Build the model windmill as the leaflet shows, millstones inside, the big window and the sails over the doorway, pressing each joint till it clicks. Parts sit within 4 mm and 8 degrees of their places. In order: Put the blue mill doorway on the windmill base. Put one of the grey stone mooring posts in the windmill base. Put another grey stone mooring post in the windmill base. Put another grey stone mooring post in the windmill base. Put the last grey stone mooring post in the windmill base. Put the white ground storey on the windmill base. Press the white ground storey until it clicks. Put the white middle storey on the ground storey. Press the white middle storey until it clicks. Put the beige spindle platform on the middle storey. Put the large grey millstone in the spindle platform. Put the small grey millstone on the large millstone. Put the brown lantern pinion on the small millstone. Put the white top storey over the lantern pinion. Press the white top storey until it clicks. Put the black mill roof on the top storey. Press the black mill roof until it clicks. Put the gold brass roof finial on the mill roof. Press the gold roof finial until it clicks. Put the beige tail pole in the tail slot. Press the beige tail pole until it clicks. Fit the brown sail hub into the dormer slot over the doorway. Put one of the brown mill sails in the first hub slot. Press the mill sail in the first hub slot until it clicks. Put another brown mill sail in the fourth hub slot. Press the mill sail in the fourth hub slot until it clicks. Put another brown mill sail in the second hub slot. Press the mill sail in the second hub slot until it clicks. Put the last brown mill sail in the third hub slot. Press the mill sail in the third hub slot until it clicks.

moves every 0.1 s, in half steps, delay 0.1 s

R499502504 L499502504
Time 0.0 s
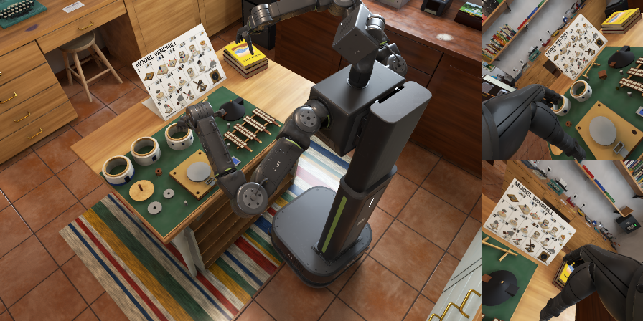C553 R498723562500600500440500580081t513490603i518589604m503590605r489590602l476588586e585672559 L453733454500600500560500420081t513510603i518411604m503410605r489410602l476412586e498722380

B500501503
B499502511
B498505521
B497507531
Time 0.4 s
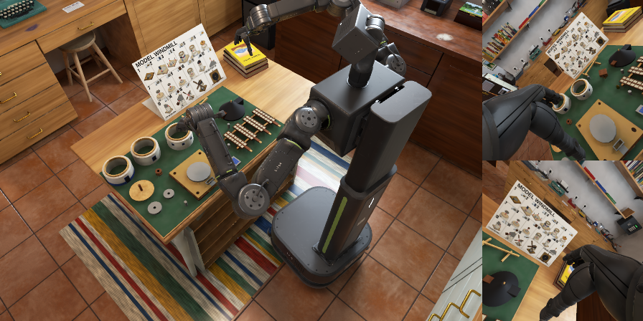C553 R496723560500600500438500579081t513490603i518589604m503590605r489590602l476588586e583672559 L452733450500600500562500421081t513510603i518411604m503410605r489410602l476412586e499722379

B495509541
B494512551
B494514558
L500502503 B493514565
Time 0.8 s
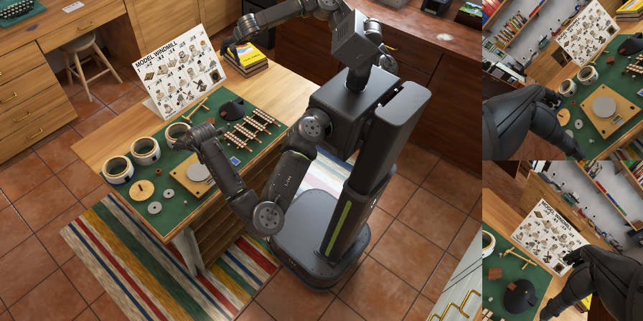C553 R481722541500600500428500570081t513490603i518589604m503590605r489590602l476588586e570672552 L453733427500600500572500431081t513510603i518411604m503410605r489410602l476412586e508722364

B492515571
B491517575
B491518577
B491518579
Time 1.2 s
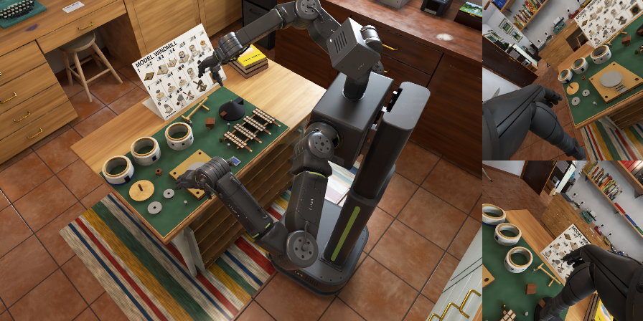C553 R463723508500600500415500552081t513490603i518589604m503590605r489590602l476588586e548672538 L461733390500600500585500448081t513510603i518411604m503410605r489410602l476412586e527722341

B491517579
B492517576
B492517573
B492515569
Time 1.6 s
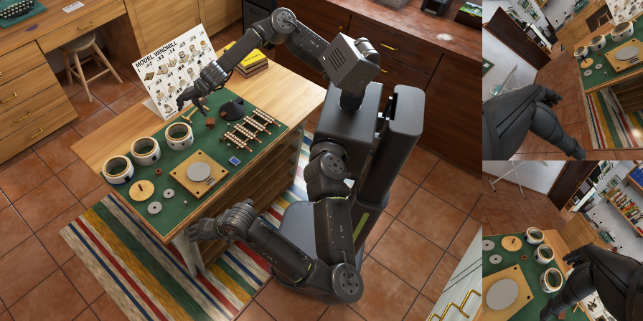C553 R450723466500600501405500531081t513490603i518589604m503590605r489590602l476588586e528671519 L476734352500600500595500469081t513510603i518411604m503410605r489410602l476412586e554723321

B493514564
B494513556
B495511548
B496508539
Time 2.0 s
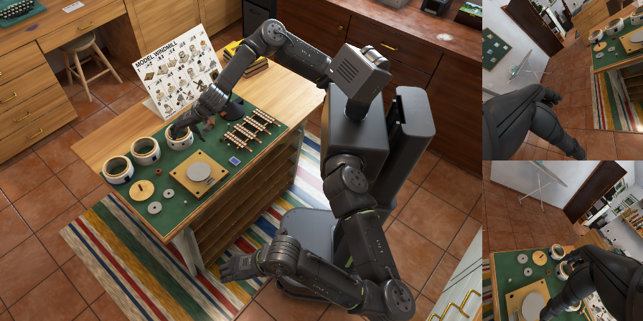C553 R451722435499600500401499513081t513490603i518589604m503590605r489590602l476588586e516671500 L497733327500600500599500487081t513510603i518411604m503410605r489410602l476412586e580723309

B497506529
B498504518
B499502508
hold
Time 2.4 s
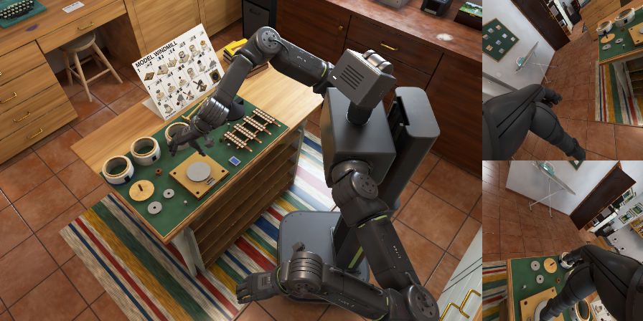C553 R452722421499600500400499505081t513490603i518589604m503590605r489590602l476588586e511671490 L507733317500600500600500495081t513510603i518411604m503410605r489410602l476412586e592723306

hold
hold
hold
hold
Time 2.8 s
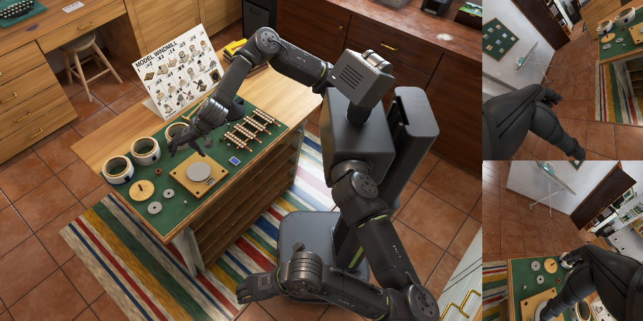C553 R451723422500600500400500505081t513490603i518589604m503590605r489590602l476588586e511671489 L506733317500600500600500495081t513510603i518411604m503410605r489410602l476412586e593723306

hold
R498504503
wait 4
Ri499500500m500496500r500499500
Ri498500500m500476497r500485501l500495502
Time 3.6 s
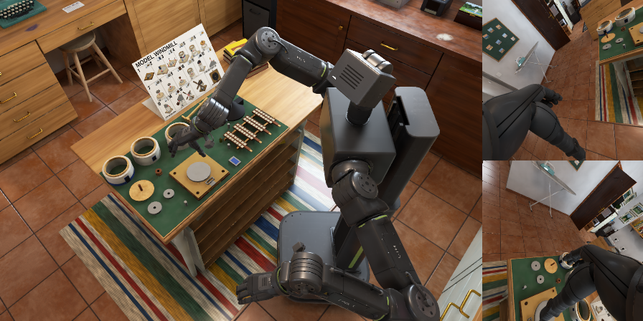C553 R452723421500600500400500505081t513490603i518589604m503589605r489590602l476588586e511671489 L506733317500600500600500495081t513510603i518411604m503410605r489410602l476412586e593723306

Ri496500500m501455480r500459492l503472506
Ri496500500m501456466r502448467l506450491
Rm501474463r502463457l506453467
Rm501491477r502486464l502474462
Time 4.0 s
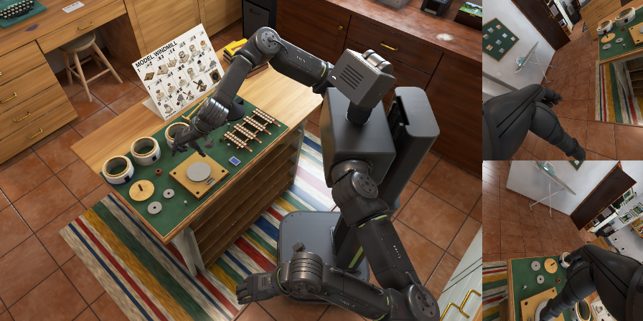C553 R452723421500600500400500505063t513490603i514589604m504541579r491539582l481546586e511671489 L506733317500600500600500495081t513510603i518411604m503410605r489410602l476412586e593723306

Rl501496474
Rm500499497l501501492
R499504502t500502501i500498501r500500498l500501496
R501514498492502497500t500507501i500492501m500500499l500500498
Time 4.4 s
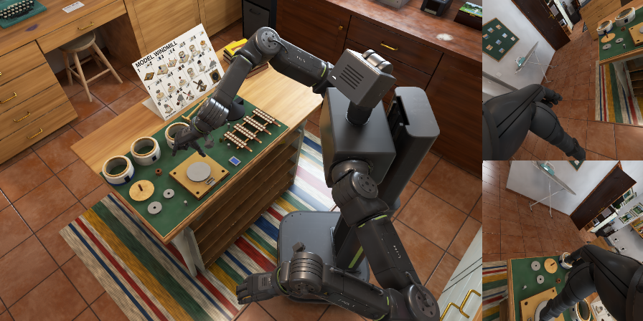C553 R452723421500600500400500505060t513489603i513588604m505537563r492534556l482533552e511671489 L506733317500600500600500495081t513510603i518411604m503410605r489410602l476412586e593723306

R508526493485504490500t500511501i500488501
R513540487474508484500t500512501i500488500
R519550482468510479500i500489500
R522552482463512476500t500505499i500496500
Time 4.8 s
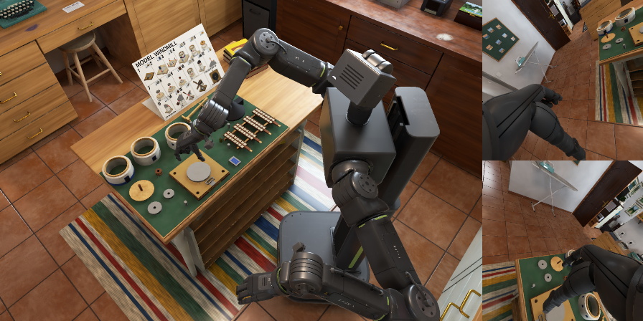C553 R453726420504600493400504507044t513499606i513575606m505537563r492534556l482533550e510673491 L506733317500600500600500495081t513510603i518411604m503410605r489410602l476412586e593723306

R523552480462514474500t500504498i500496500
R526548480460516473500t500501500i500499500
R526544480460518473500t500509500i501486498m500500499r500500499l501500499
R525540482463518473500t500501500i500499500m500500499r500499500l501500500
